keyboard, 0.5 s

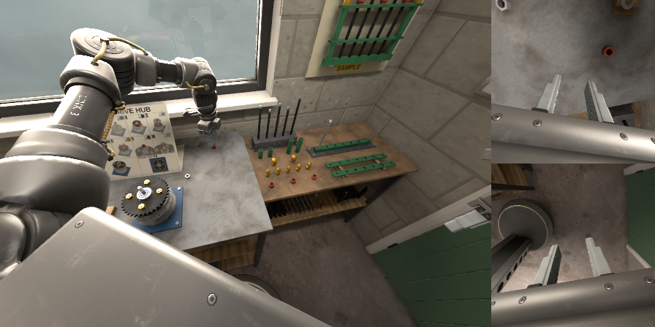R 478 357 136, 0 100 0, 98 0 18, 39. L -148 489 568, 1 100 -1, 28 1 96, 37. Base. Head 22 49. Camera 607, 0 75 66, 100 0 0

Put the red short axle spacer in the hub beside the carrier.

L> a18 f56 w58 q13
